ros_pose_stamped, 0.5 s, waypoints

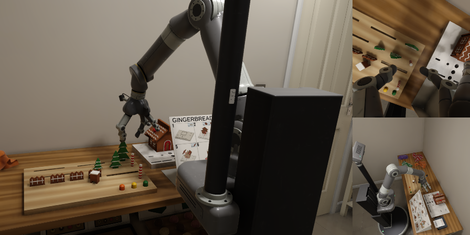R 582 214 166, 18 6 -98, 48 -88 3, 58, tips 0 -49 176, 30 125 157, 0 32 178, -30 125 157. Base. Camera -630 497 594, 90 -36 -26, -35 -93 7
pose: {position: {x: 0.5820, y: 0.2143, z: 0.1663}, orientation: {x: -0.965, y: -0.246, z: -0.093, w: 0.008}}
gripper: {position: 0.0577}
thumb: {thumb_x: 0.0000, thumb_y: -0.0492, thumb_z: 0.1760}
index: {index_x: 0.0303, index_y: 0.1246, index_z: 0.1568}
middle: {middle_x: 0.0000, middle_y: 0.0318, middle_z: 0.1781}
ring: {ring_x: -0.0303, ring_y: 0.1247, ring_z: 0.1568}
base: {forward: 0.0000, left: 0.0000, turn_left: 0.000}

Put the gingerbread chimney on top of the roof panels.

pose: {position: {x: 0.5148, y: 0.3070, z: 0.1364}, orientation: {x: -0.999, y: 0.037, z: -0.037, w: -0.012}}
gripper: {position: 0.0376}
thumb: {thumb_x: 0.0000, thumb_y: -0.0358, thumb_z: 0.1751}
index: {index_x: 0.0303, index_y: 0.1216, index_z: 0.1598}
middle: {middle_x: 0.0000, middle_y: 0.0221, middle_z: 0.1761}
ring: {ring_x: -0.0303, ring_y: 0.1217, ring_z: 0.1598}
